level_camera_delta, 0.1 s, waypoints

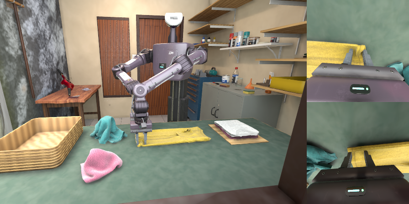R -82 435 879, 3 96 -26, 99 0 14, 37. L -63 437 759, 0 100 6, -99 1 -14, 30. Base. Camera 453, 0 27 96, 100 0 0

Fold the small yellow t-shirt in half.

R505503500500499499483 L504504501500499501489 B500500499
